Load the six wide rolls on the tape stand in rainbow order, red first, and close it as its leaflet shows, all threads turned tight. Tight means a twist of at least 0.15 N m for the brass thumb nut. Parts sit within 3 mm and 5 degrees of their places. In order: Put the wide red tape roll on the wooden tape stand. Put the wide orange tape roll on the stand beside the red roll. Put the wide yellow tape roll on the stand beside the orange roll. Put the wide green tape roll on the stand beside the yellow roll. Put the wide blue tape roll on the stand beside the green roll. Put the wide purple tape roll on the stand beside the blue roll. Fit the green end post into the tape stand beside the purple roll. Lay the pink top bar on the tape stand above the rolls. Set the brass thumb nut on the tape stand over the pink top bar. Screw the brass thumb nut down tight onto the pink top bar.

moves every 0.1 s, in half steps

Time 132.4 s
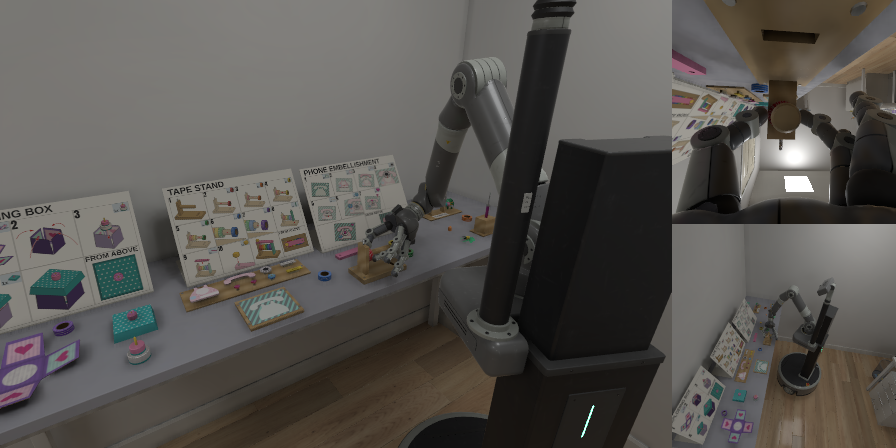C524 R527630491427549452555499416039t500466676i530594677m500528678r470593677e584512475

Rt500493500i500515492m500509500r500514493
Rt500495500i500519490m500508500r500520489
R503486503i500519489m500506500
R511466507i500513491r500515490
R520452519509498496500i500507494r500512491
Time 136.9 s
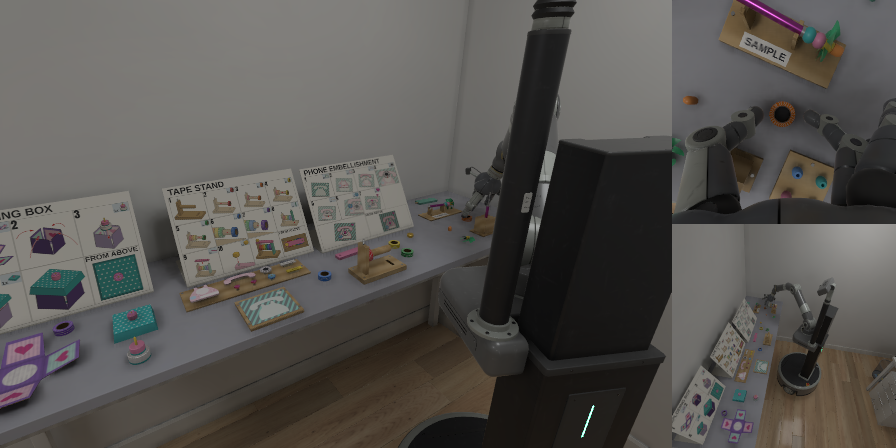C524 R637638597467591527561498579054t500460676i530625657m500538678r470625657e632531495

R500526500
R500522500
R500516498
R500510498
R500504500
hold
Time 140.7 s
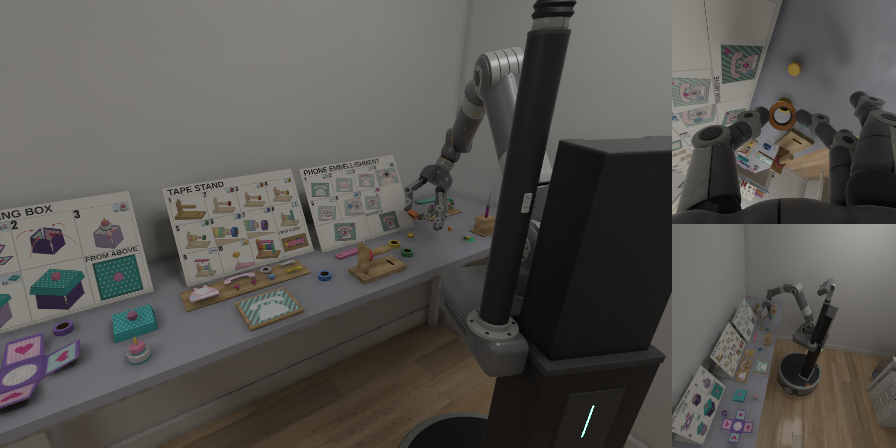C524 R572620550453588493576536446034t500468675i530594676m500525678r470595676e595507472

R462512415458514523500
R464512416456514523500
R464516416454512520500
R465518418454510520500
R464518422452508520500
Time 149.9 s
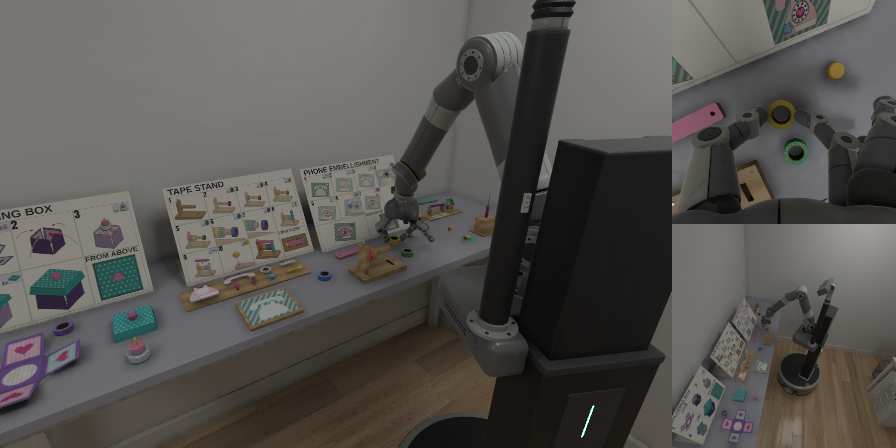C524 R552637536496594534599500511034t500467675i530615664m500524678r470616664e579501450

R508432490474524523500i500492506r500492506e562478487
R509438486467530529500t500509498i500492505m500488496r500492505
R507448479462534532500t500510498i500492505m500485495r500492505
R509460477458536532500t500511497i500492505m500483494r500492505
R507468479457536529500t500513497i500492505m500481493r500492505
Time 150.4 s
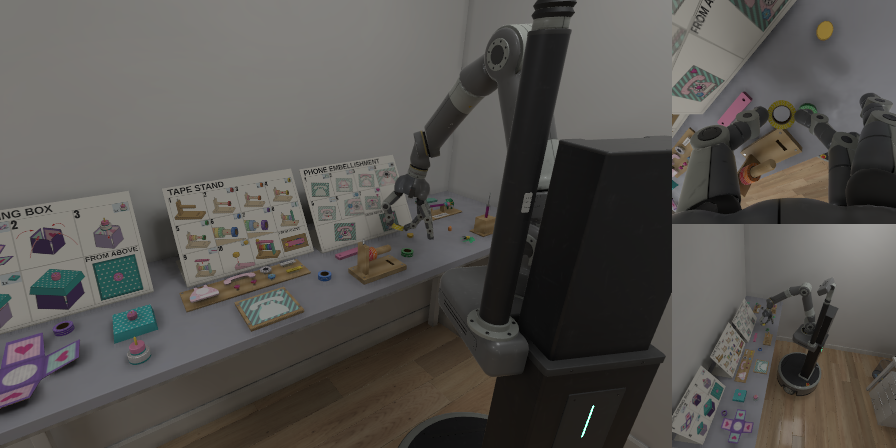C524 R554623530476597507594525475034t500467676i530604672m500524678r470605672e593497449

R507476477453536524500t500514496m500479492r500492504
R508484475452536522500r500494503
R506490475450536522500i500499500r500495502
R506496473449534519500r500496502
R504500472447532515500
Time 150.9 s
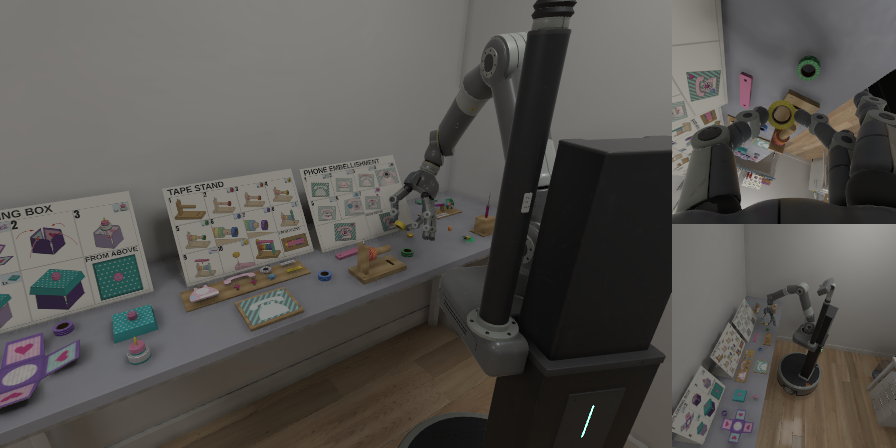C524 R556619522456587477573520435034t500467675i530599675m500524678r470596676e594500458

R504502474447530515500i500498501
R502508474446528512500
R500512473444526510500
R498516471442522510500
R496518472442518510500
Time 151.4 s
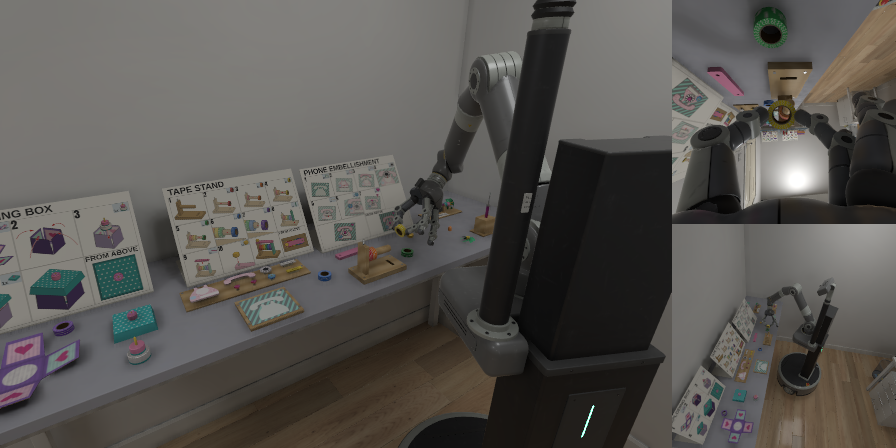C524 R555621514439562451554487417034t500467675i530597676m500524678r470595676e594509474

R494524472443516508500
R490528471443514506500
R486530472447510507500
R483532474456506504500
R481530477472504504500
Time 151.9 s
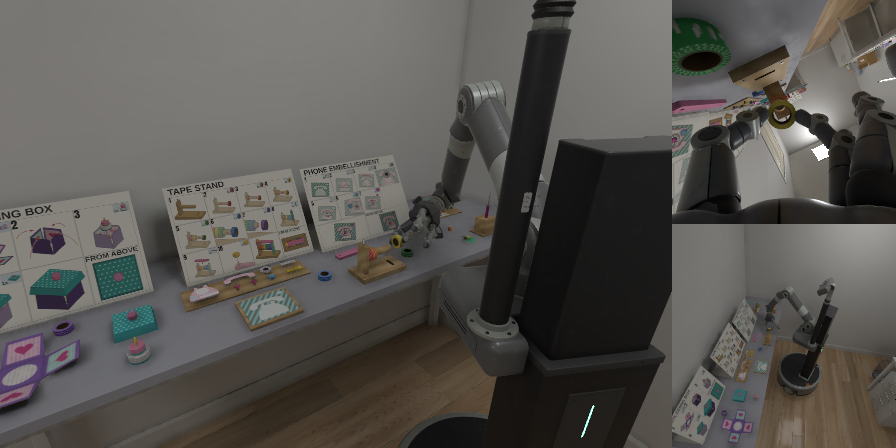C524 R551628507431532435547451426034t500467675i530597676m500524678r470595676e594525493

R480528481487502501500
R488516489t500512497i500499500m500483494
Rt500507499i500498500m500489497r500499500
R500500498t500506499m500491498
Ri500499500
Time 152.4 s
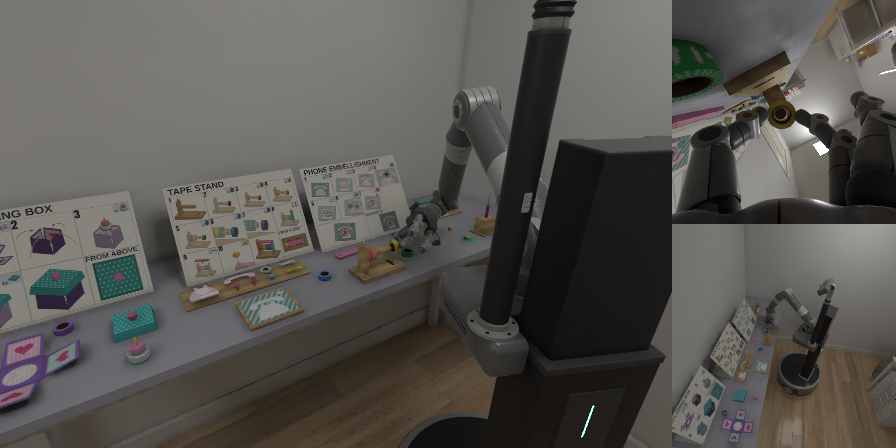C524 R549631505431530434547449428035t500466676i530595676m500525678r470593677e592528495

Rm500491497r500501500
R494498499m500490497
R489498495500502500500
R487498495
R489500493
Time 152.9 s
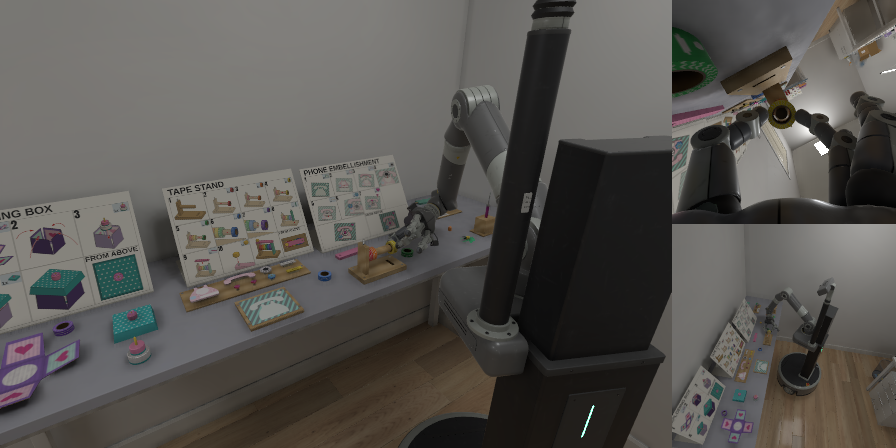C524 R547631504430530435546449427035t500467676i530595676m500525678r470595677e591528494

R490500492
R486500491
R478500487
R473500484
R469500481
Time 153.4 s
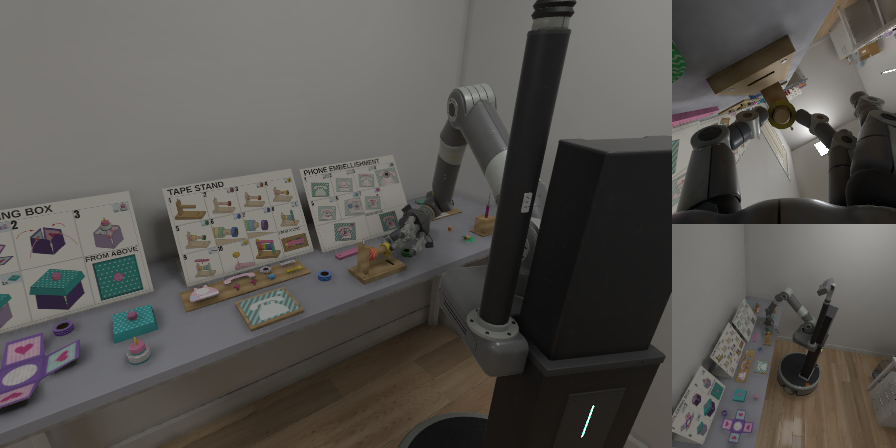C524 R542631501430530435546449427035t500467676i530595676m500525678r470595677e588527493

R469500481
R469500481
R471500481
R479500485
R489500493
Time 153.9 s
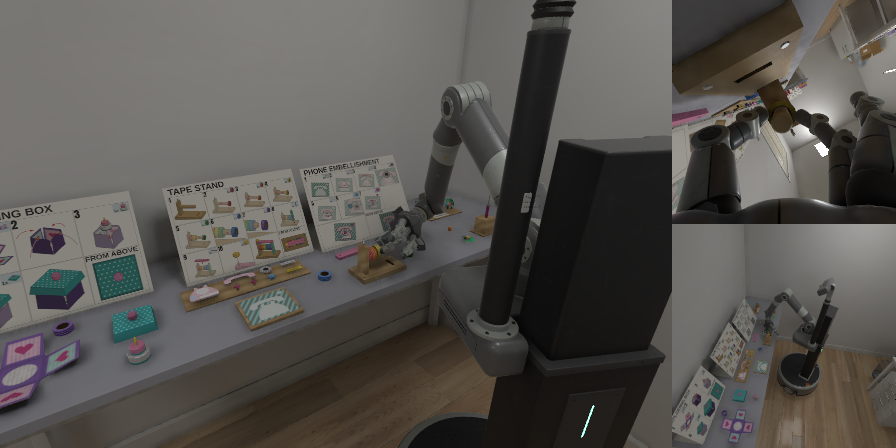C524 R534631496430530435546449427035t500467676i530595676m500525678r470595677e583525490

R497500497
hold
hold
R500498500t500505499m500492498
Rt500502499m500497499
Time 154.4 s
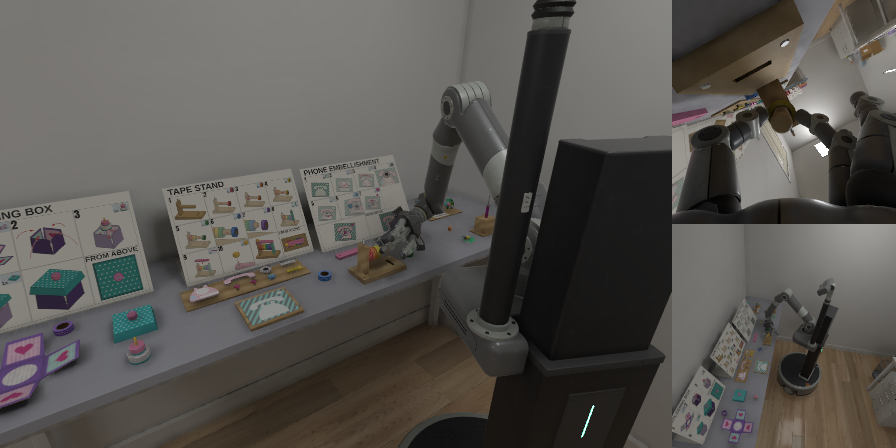C524 R534631496430530435546449427035t500466676i530595676m500525678r470595677e583525490

R500498500t500499500m500501500
Rt500498500m500502500
Rt500497500m500503500
Rt500496500m500504500
Rt500491500i500514493m500511500r500515492
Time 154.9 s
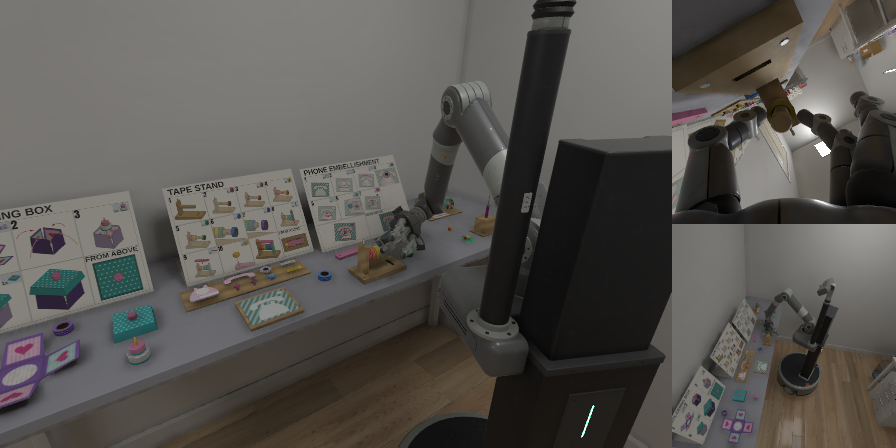C524 R534630496430530435546449427043t500463676i530595676m500529678r470595676e583525490

R503488503t500494500i500517491r500520488
R510468510502500500500t500498500i500520488r500521487
R519452517518498504500i500517488r500516489
R526446520539492511500i500513490r500511492
R528450523556484515500i500508493r500506494
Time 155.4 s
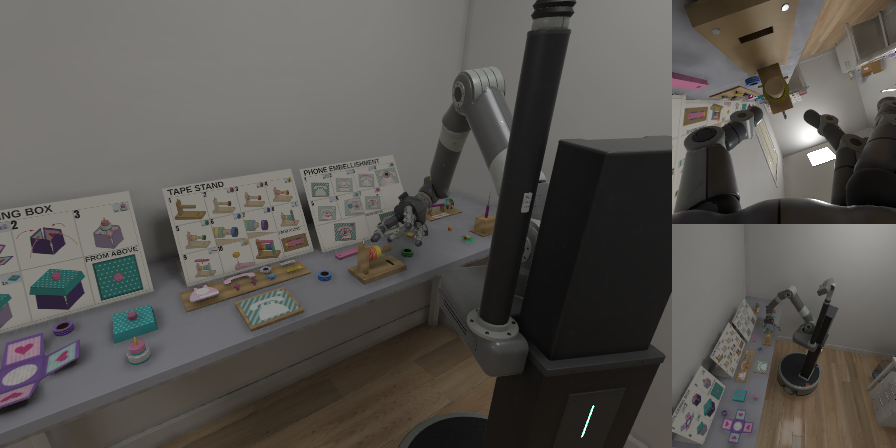C524 R538620500431539439552468421056t500459676i530621660m500538679r470622659e588517483

R527460525562480516500r500503497
R524470522564476515500i500502498r500503497
R524478520565472513500r500503497
R524484520563470512500
R524488520563468512500i500501500r500503497
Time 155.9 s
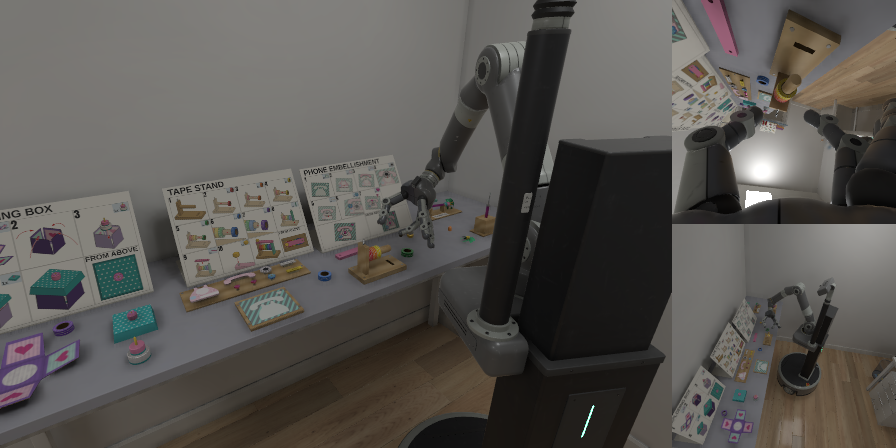C524 R545614506437563454572524434056t500459676i530624657m500538679r470619662e594504466

R522494519561464512500r500503497
R522496519561460510500r500503497
R522502519560458507500
R521504517558456505500r500506494
R520508519556452505500
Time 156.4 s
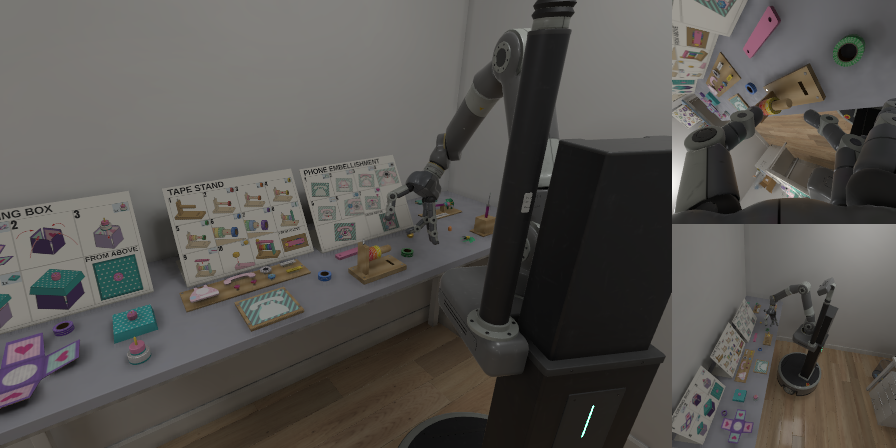C524 R551614512446580472584554491056t500459676i530625657m500538678r470618663e599498455

R520510519554450504500
R521514517555448502500
R521516517553448500500
R521520517552446497500
R519524517552444495500
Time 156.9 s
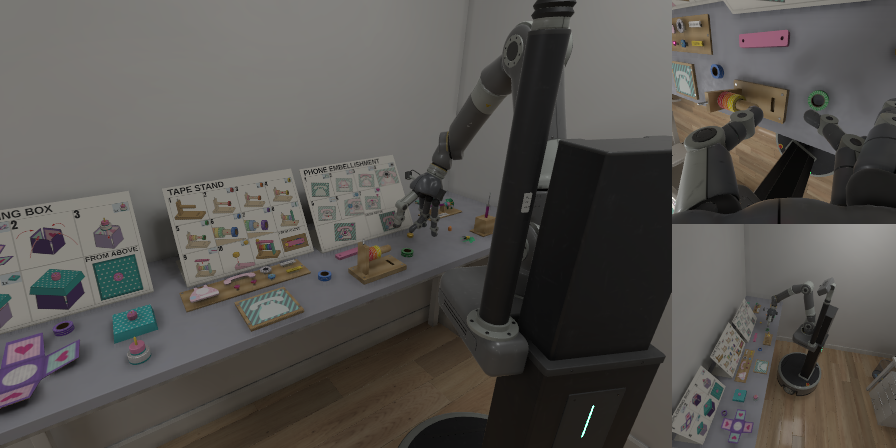C524 R557619517454588488572545553056t500459676i530625657m500538678r470619662e601496449

R519528515551444491500
R518530512550444489500
R516534512544448487500
R514536509538454488500
R509536506527466490500
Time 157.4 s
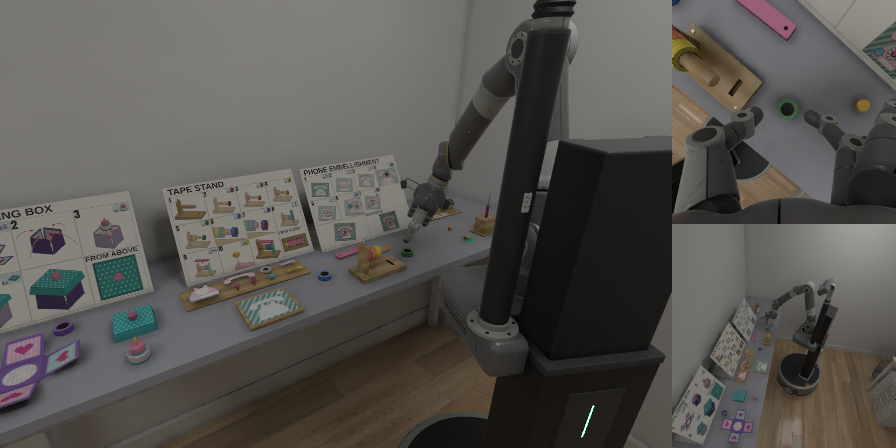C524 R562629521464593508532504595056t500459676i530625657m500538678r470619662e602495446

R505536503516480493500
R503526503509492498500
hold
hold
R500500500
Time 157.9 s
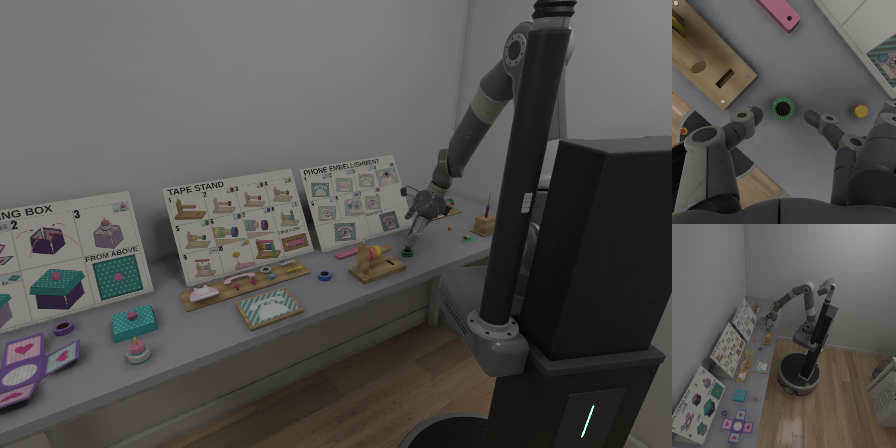C524 R562633521465593511526498596056t500459676i530625657m500538678r470619662e602496448

hold
R498508500
R496520501498500498500
R495530503
R495534503
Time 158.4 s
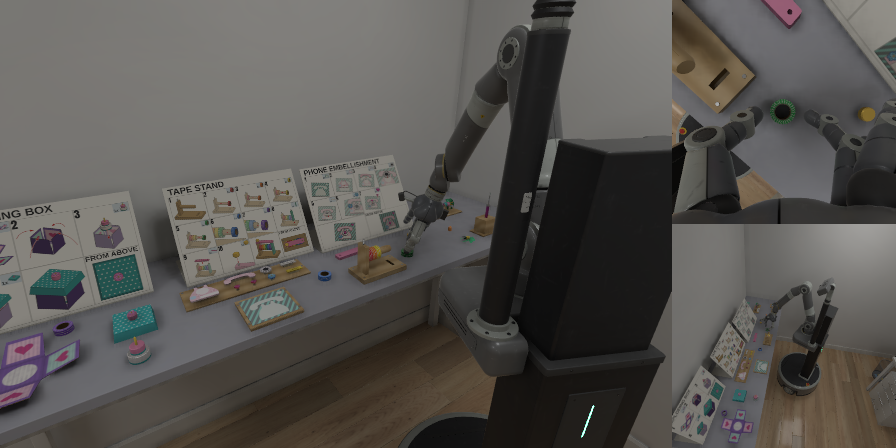C524 R561638522466594511526498596056t500459676i530625657m500538678r470619662e600497452

R498530500
R500524500
R500518500
R500512500
R500506500
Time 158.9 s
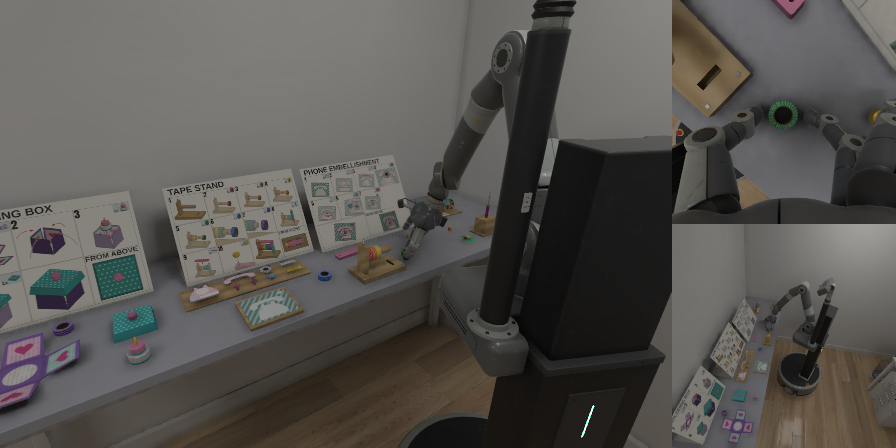C524 R561643522466594511526499596056t500459676i530625657m500538678r470619662e600499458

R500504500
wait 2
Rt500505500m500494499
hold
Rm500495500
R500504502502498500500t500505500m500495500
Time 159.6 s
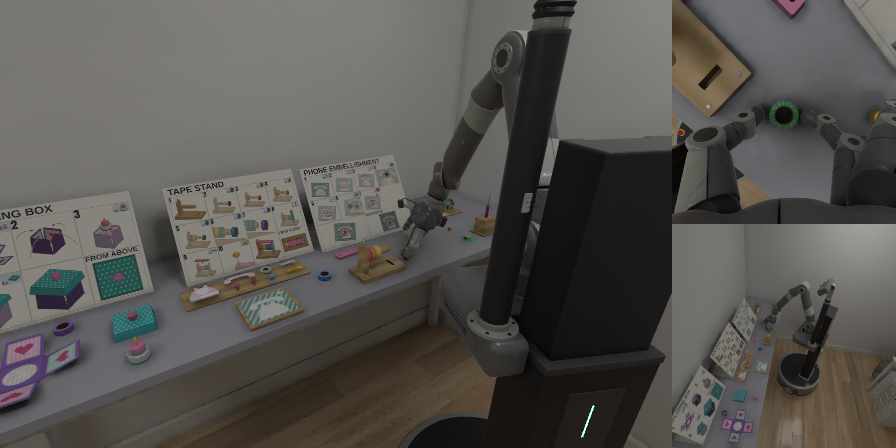C524 R561643522466594510526499596049t500461676i530625657m500533678r470619662e600499458

Rt500505500m500496500
Rt500505500m500495500
Rt500505500m500495500
R502504502t500505500m500495500
Rt500505500m500495500
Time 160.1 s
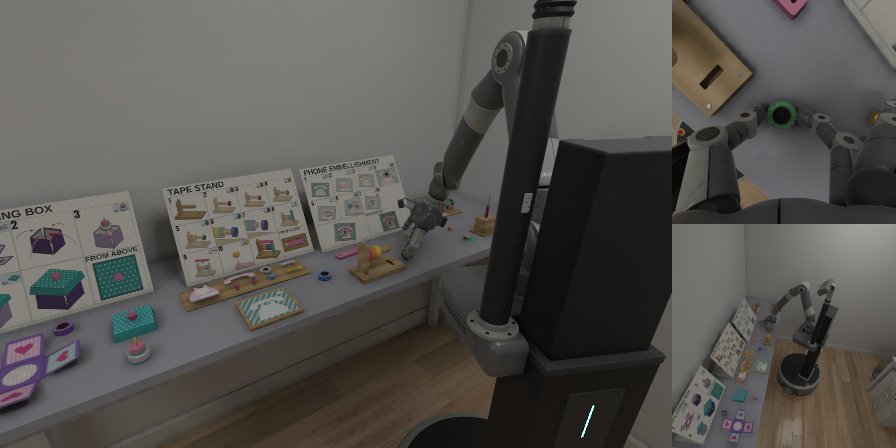C524 R561643522466593510526499597040t500463676i530625657m500526678r470619662e600499458

Rt500501500m500495500
R502500502m500499500
R502482502t500506499i500499501m500493498r500504496
R500458500498506500500t500512497i500495504m500486495r500501499
R499438496486522507500t500511497i500490508r500496503
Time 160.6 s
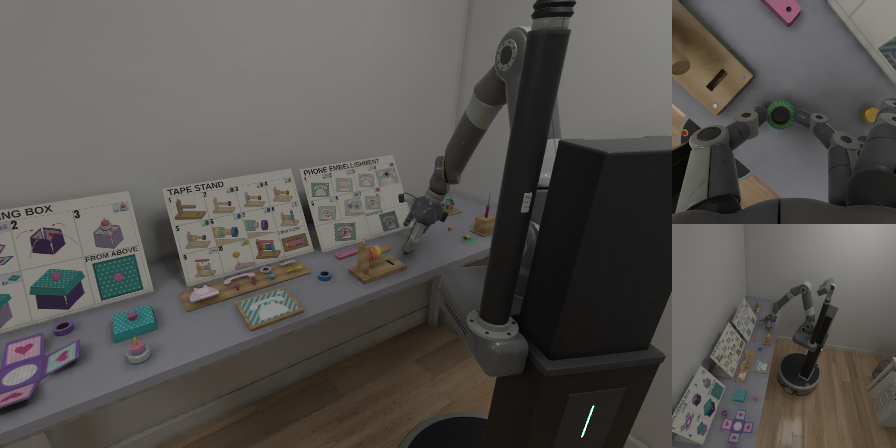C524 R561637522465593510530501595035t500465676i530621660m500523678r470617664e600498454

R499432494470538514500t500508498m500489496r500494504
R501440496462548516500t500509498i500492506m500487496r500495504
R501450494455552517500t500510497i500492506m500485494r500498502
R500462492451552516500t500512497i500492505m500482494
R500472492449552515500t500513497i500492505m500481493r500499500
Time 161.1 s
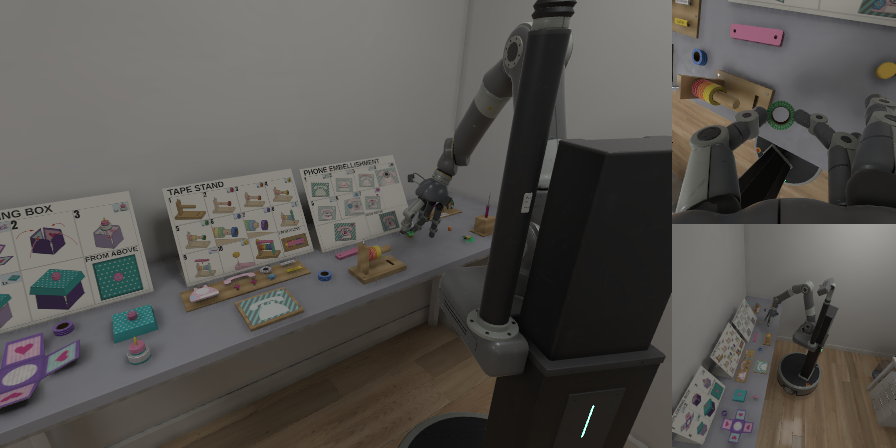C524 R561623519453588493566540564034t500466676i530608669m500523678r470609670e602496450

R498480491448552513500i500492505r500498501
R498484491447550508500i500492505r500496502
R496490489445546508500r500494503
R496494489445546506500
R494498488444544504500i500499500r500494503
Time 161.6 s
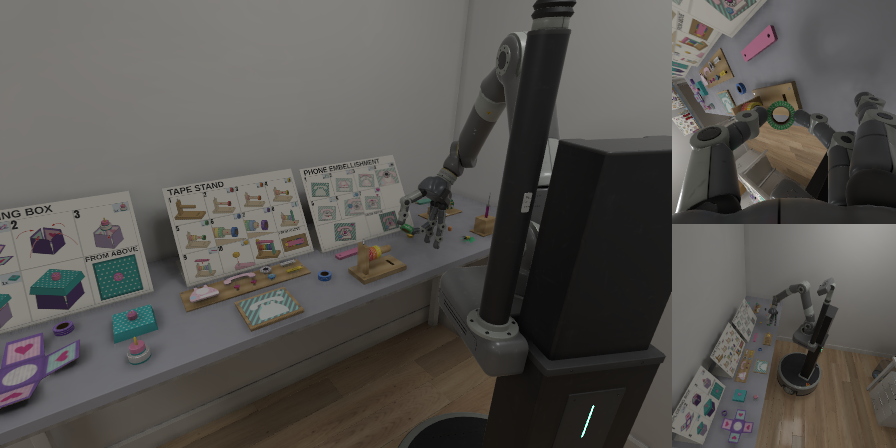C524 R560619516440576476578562500034t500466676i530600675m500523678r470602673e602499459

R493502486442540503500r500494503
R493506486440538501500
R493510486438536500500i500497501r500496502
R489512485439534498500
R487516485439530498500
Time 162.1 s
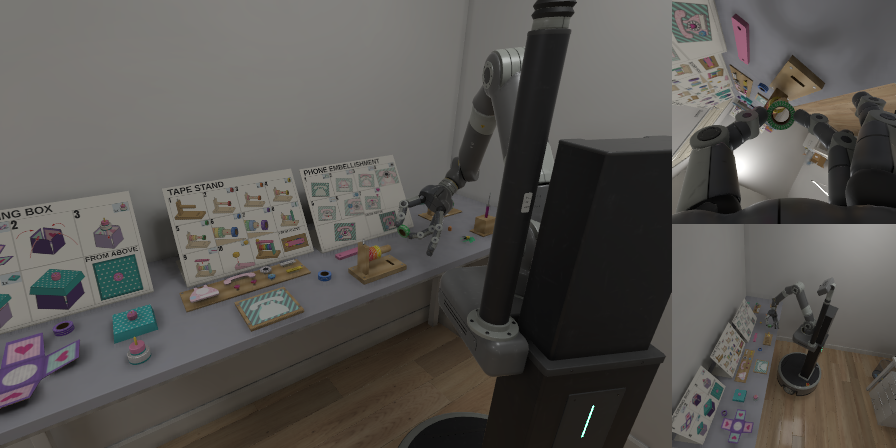C524 R557621512428558461568544441034t500466676i530597675m500523678r470596676e600506472

R484522482437528498500i500497501r500498500
R484526482435524496500
R480530481442518495500
R476532480452514495500
R476530480470510497500
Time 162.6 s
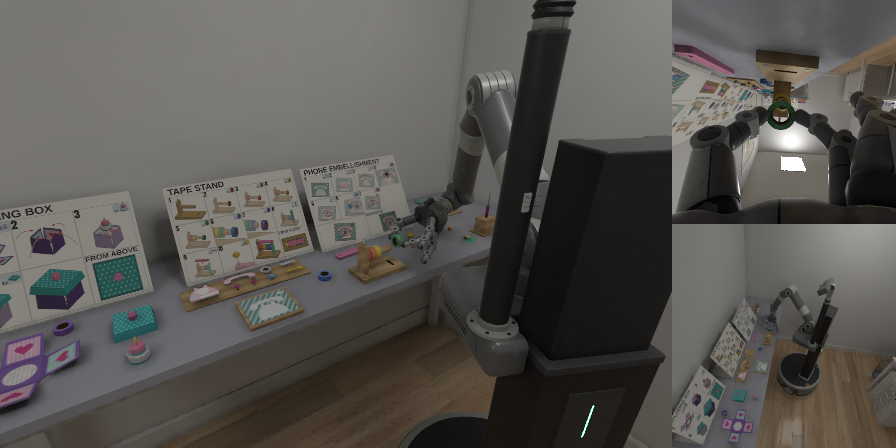C524 R551628506422537450555502416034t500466676i530594676m500523678r470594676e597519487

R479526483488504499500
R488516489t500510497m500484494
R497506497500500500500t500506499m500490497r500499501
R500500500t500505499m500492498
hold
Rm500492497r500501500
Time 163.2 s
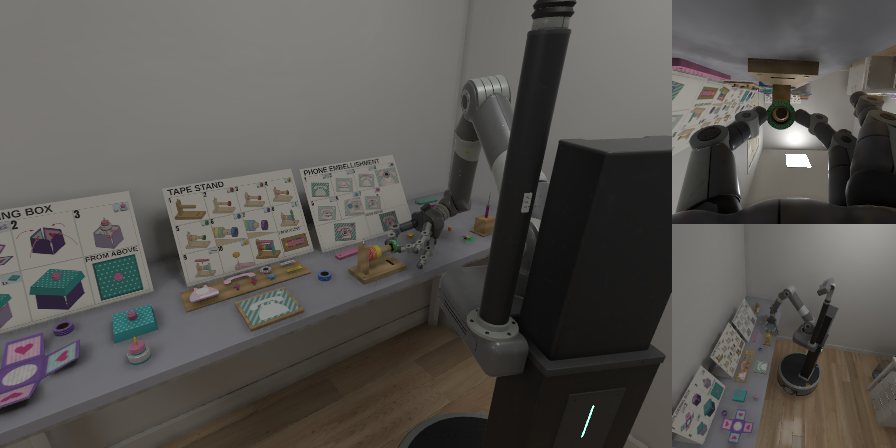C524 R549631504421535449554499416035t500465676i530594676m500524678r470594677e595522490

R497500497502498498500r500501500
R492498492503498497500
R490498492
R489498493
R489500493
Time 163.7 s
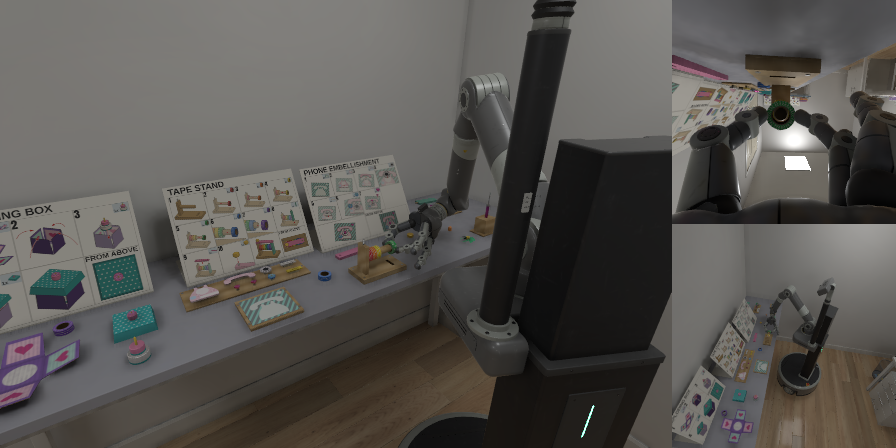C524 R547631503422537449555499416035t500465676i530594676m500524678r470595677e594520488

R486500491
R479500485
R471500481
R468500480
R469500481
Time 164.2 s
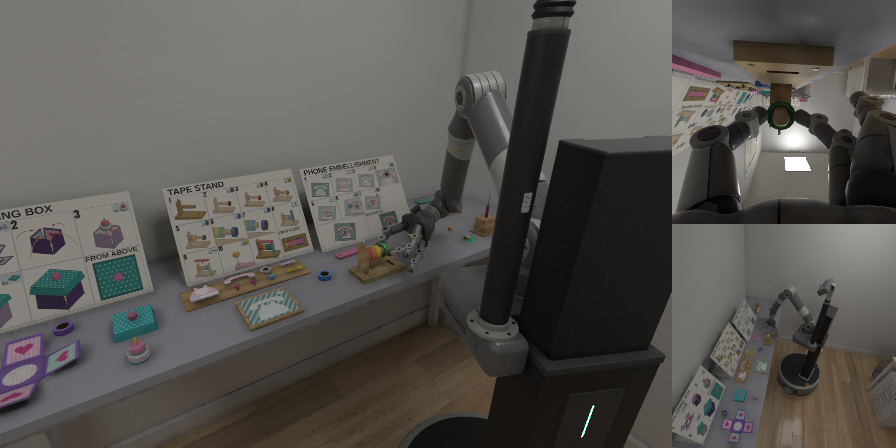C524 R540631498422537449555499416035t500465676i530594676m500524678r470595677e590519486

R480500487
R489500493
hold
hold
hold
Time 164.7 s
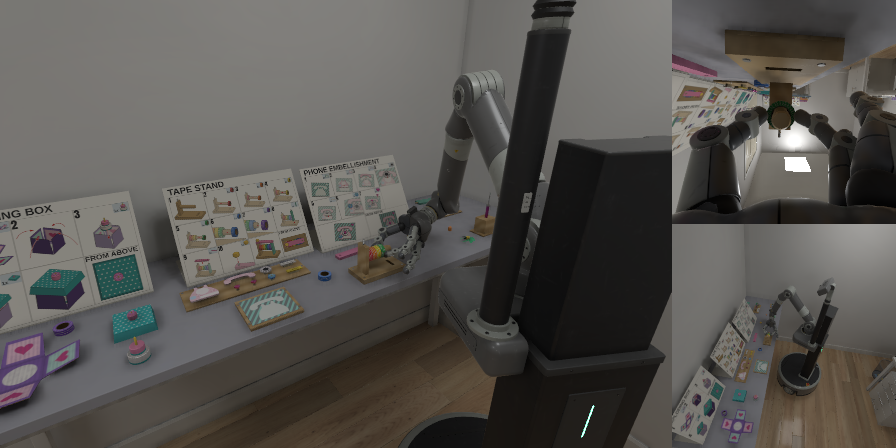C524 R537631497422537449555499416035t500465676i530594676m500524678r470595677e589519485

R502498500t500503500m500496499
Rt500501500m500499500
R500498500t500498500m500501500
R500498500t500497500m500503500
Rt500496500m500504500
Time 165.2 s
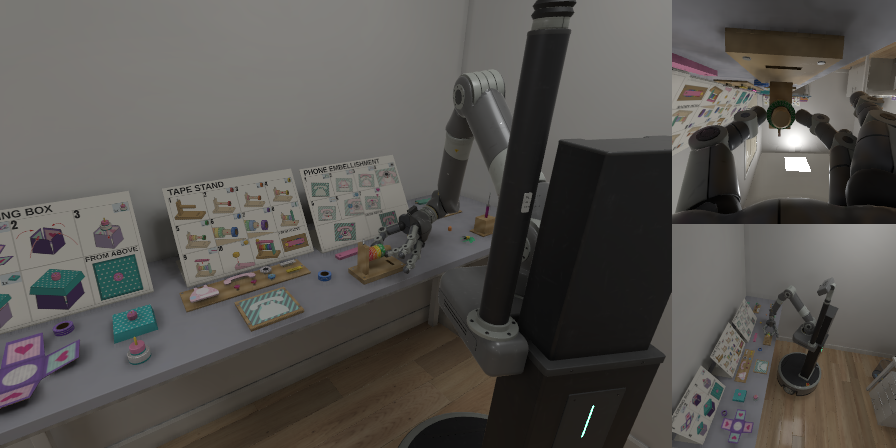C524 R537631497422537449555499416040t500463676i530594676m500526678r470595677e589518485

Rt500492500i500509496m500512500r500509496
Rt500495500i500519490r500517491
R502484502t500499500i500520489r500521487
R503462503i500516489r500517488
R505436503510496502500i500511491r500513489
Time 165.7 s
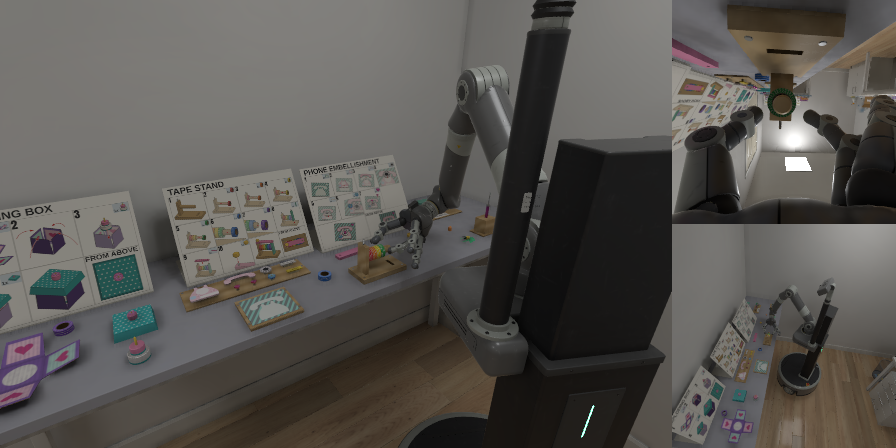C524 R538627497422537449554499416055t500459676i530615665m500537678r470615665e590516482

R505414503521492507500i500509492r500509493
R499406504537486510500
R496410501554478514500i500504497
R490422500562472518500r500501499
R486436497563468518500
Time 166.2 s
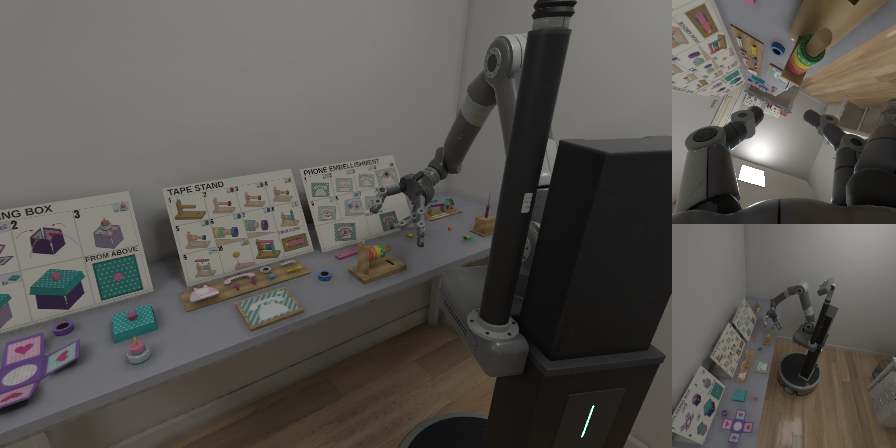C524 R537602498426550455566542438055t500460676i530625657m500538678r470624657e597501460

R482446498566466517500
R480454496566464515500
R479460493564460515500
R479466495562458514500
R479472495560456514500
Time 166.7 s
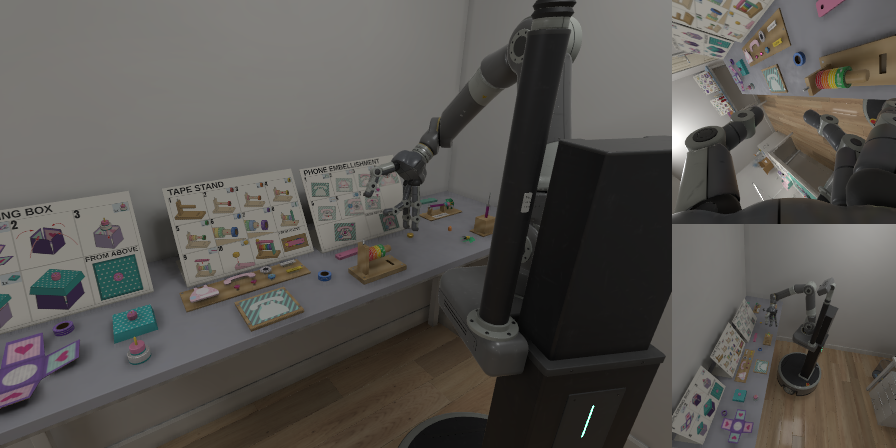C524 R532592497432564464570571495055t500460676i530625657m500538678r470625657e601494442

R477476491559454513500
R476480490559452511500
R475484492559452511500
R473488492556448508500
R473492492556446508500
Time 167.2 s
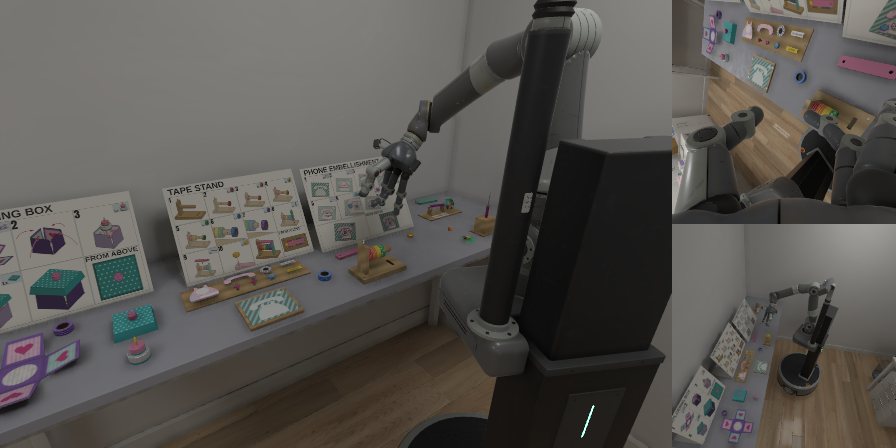C524 R525587495441576473543558570055t500460676i530625657m500538678r470625657e603492433

R473494492554446508500
R476496490552444506500
R474500490552442506500
R472504489550442505500
R472506489548440505500
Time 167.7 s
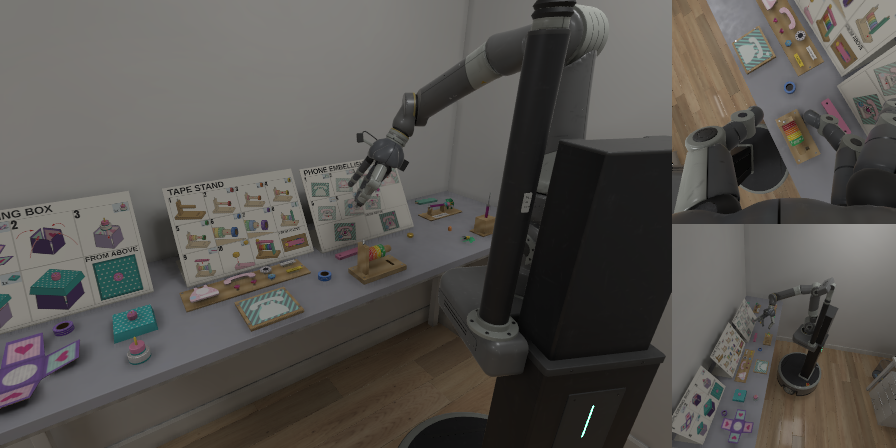C524 R517587492448584483491515598055t500460676i530625657m500538678r470625657e604492428

R471508491549438503500
R471512491547438500500
R472514489545438500500
R472516489543436500500
R472518489544434498500
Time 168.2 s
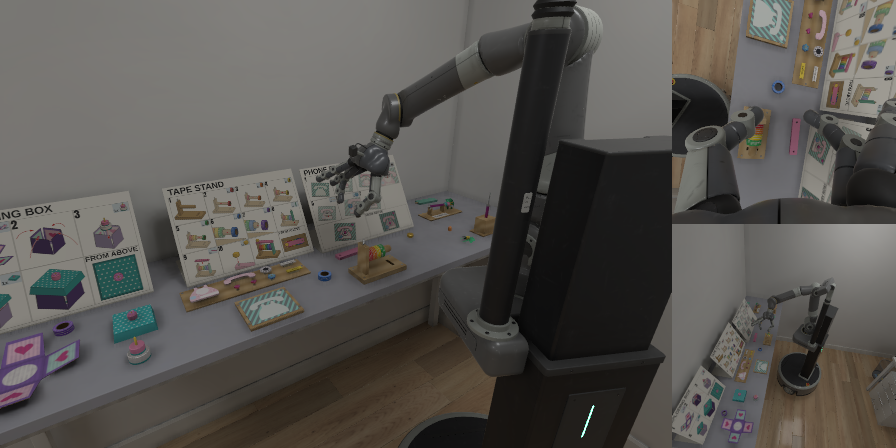C524 R510590490455589490440478577055t500460676i530625657m500538678r470625657e602492428

R472522489542434495500
R472526489540434495500
R472530489538434494500
R472534489539434492500
R472536489537432490500
